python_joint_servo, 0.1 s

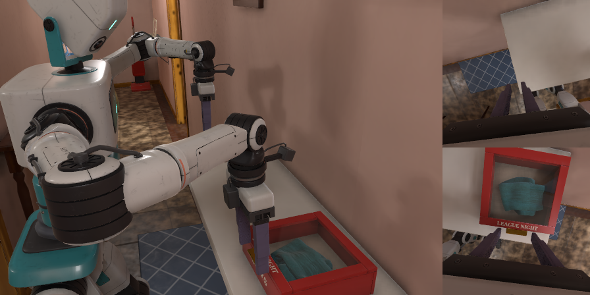R joints 120 75 -119 119 -86 84 -141, 391 -351 82, 6 0 -100, 5 -100 0, 84. L joints 111 53 -102 111 -76 90 -128, 419 236 132, 0 0 -100, -9 -100 0, 28. Torso joints 352. Base. Camera 205 -922 566, 20 90 -39, 97 -23 -4
right.servo_j([2.096, 1.310, -2.080, 2.075, -1.494, 1.463, -2.466])
right.gripper.move(0.084)
left.servo_j([1.939, 0.925, -1.779, 1.944, -1.334, 1.575, -2.231])
left.gripper.move(0.028)
torso.move(0.352)
base.move(0.000, 0.000, 0.000)

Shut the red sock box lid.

right.servo_j([2.151, 1.314, -2.021, 2.070, -1.432, 1.556, -2.471])
